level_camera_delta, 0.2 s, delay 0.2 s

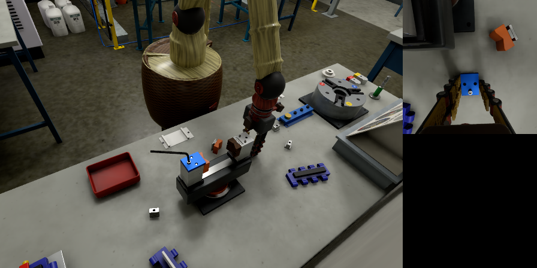R 215 668 563, 0 100 1, -54 -1 84, 39. Camera 692, 5 73 68, 100 -7 0

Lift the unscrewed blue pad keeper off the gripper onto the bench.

R500500500500500500515
